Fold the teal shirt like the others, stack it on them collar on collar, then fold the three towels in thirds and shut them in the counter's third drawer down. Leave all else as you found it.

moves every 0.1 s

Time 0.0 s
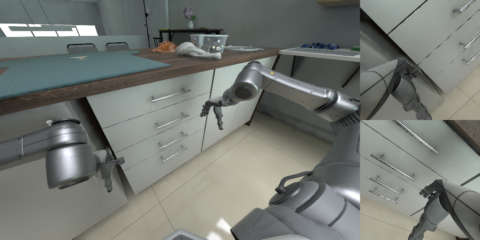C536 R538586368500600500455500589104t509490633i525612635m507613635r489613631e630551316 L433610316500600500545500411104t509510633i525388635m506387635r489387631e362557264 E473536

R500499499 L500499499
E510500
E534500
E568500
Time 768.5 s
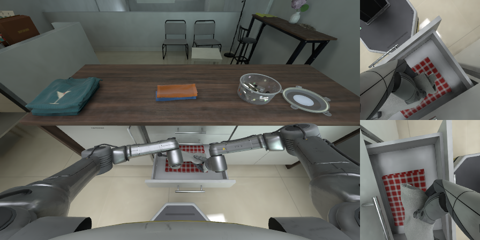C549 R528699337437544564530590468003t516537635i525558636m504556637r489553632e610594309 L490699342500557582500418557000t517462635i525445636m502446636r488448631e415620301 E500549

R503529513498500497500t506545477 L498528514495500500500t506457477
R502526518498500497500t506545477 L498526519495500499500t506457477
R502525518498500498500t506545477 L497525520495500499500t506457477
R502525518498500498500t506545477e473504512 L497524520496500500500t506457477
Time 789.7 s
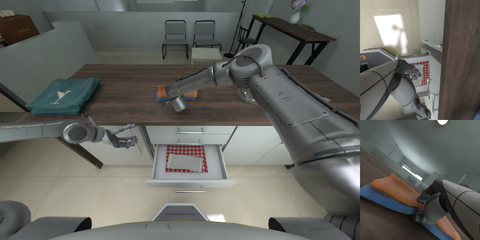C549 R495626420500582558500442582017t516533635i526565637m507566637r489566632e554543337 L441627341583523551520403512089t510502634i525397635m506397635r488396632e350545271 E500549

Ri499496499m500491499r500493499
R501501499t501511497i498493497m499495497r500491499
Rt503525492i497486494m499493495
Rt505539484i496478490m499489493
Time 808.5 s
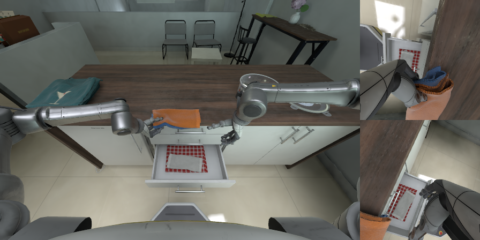C549 R546622336432570521568571483099t509494633i524609635m507609635r489609632e635541298 L473628359568522570515402515009t515470635i526446636m506444637r489447631e368567302 E500549

R504508500501512512500 Lt507451477
R497509502505510512500 Lt507451477
R494510503507509512500 Lt507451477
R494510504507509512500 Lt507450477
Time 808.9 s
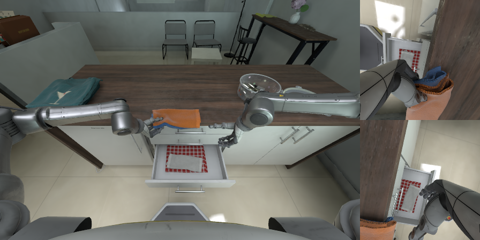C549 R546625338425556536552583477099t509494633i524609635m507609635r489609632e640545291 L473628359568522570515402515009t515470635i526446636m506444637r489447631e368567302 E500549

R493511504507510512500 Lt507450477
R493511504507510511500 Lt507451477
R493511504507509511500 Lt507451477
R493510504507509512500 Lt507451477
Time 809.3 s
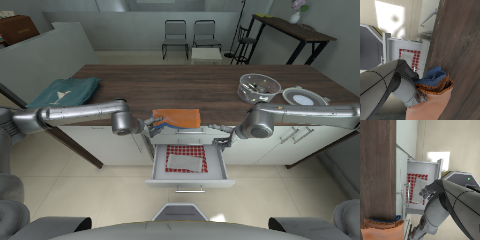C549 R543630341423539551534592480099t509494633i524609635m507609635r489609632e642552288 L473628359568522570515402515009t515470635i526446636m506444637r489447631e368567302 E500549

R492510504507509512500 Lt507450477
R492511503507509511500 Lt507450477
R495507502505506507500 Lt507451477
Lt507451477
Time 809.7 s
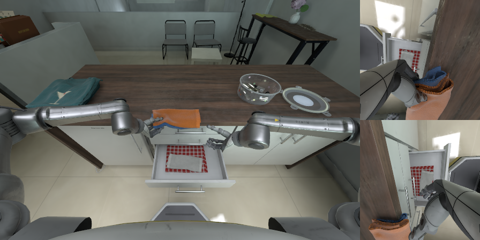C549 R540633343425522563517597486099t509494633i524609635m507609635r489609632e643561286 L473628359568522570515402515009t515470635i526446636m506444637r489447631e368567302 E500549

Lt507451477
R499499499500500500500 Lt507450477
Lt507450477
Lt507451477
L499499499t507451477
R499500499 Lt507451477
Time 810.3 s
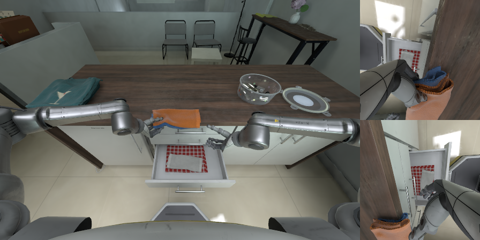C549 R540633344425522563517598486099t509494633i524609635m507609635r489609632e643562285 L473628359568522570515402515009t515470635i526446636m506444637r489447631e368567302 E500549

Lt507451477
L499500499t507450477
Lt507450477
Lt507451477
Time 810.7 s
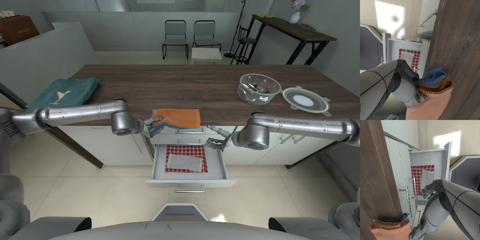C549 R540633344425522563517598486099t509494633i524609635m507609635r489609632e643562286 L473628359568522570515402515009t515470635i526446636m506444637r489447631e368567301 E500549

Lt507451477
R494499501501500499500 Lt507451477
R484499506503501497500e489513516 Lt507451477
R476500510505501495500e482519524 L500499499t507451477
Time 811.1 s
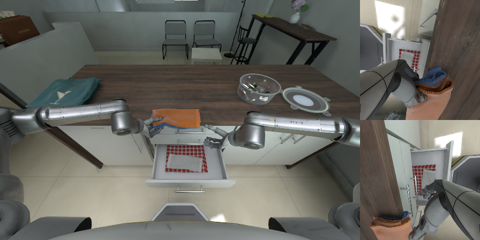C549 R536633346426522564519597489099t509494633i524609635m507609635r489609632e641564288 L473628359568522570515402515009t515470635i526446636m506444637r489447631e368567302 E500549

R473499512506501494500 Lt507450477
R473499511506501494500 Lt507450477
R473499511506501495500 Lt507451477
R474499511506502495500 Lt507451477
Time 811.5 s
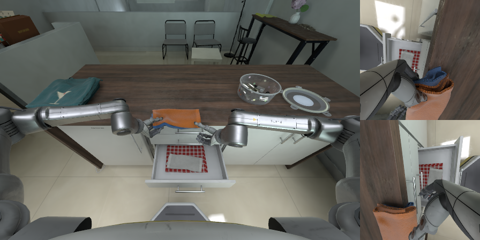C549 R525633351429522566527596497099t509494633i524609635m507609635r489609632e632573298 L473628359568522570515402515009t515470635i526446636m506444637r489447631e368567301 E500549

R474499511506502495500e472517525 Lt507451477
R473499511506501495500 Lt507451477
R473500512506501494500 Lt507450477
R479499509505501495500 Lt507450477
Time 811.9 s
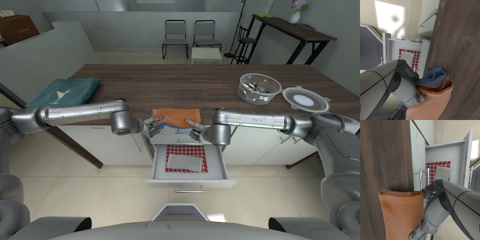C549 R514633356431522569535594505099t509494633i524609635m507609635r489609632e620580308 L473627359568522570515402515009t515470635i526446636m506444637r489447631e368567301 E500549

R489499504 Lt507451477
Lt507451477
Lt507451477
Lt507450477
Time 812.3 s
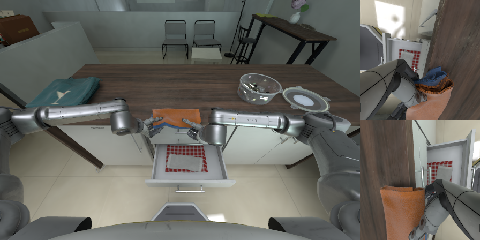C549 R512633357432522570536593506099t509494633i524609635m507609635r489609632e617581310 L473627359568522570515402515009t515470635i526446636m506444637r489447631e368567301 E500549

Lt507450477
Lt507451477
R501500499 Lt507451477
Lt507451477
Lt507450477
Lt507450477
Lt507451477
Rt500503500i500498500m500498500r500499500 Lt507451477
R501499499t501506500i500494500m500495500r500496500 Lt507451477
R502498499t501506500m500495500 Lt507450477
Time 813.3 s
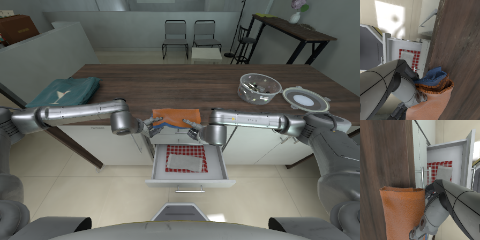C549 R513633357432522570536593506091t510498633i524604635m507606635r489607631e617581310 L473627359568522570515402515009t515470635i526446636m506444637r489447631e368567301 E500549

R502497499t501506500i500495500m500495500r500496500 Lt507450477
R501497499t501507500i500495500m500495500r500496500 Lt507451477
R501497498t501507500i500495500m500495500r500496500 Lt507451477
R501497498t501507500i500495500m500495500r500495500 Lt507451477
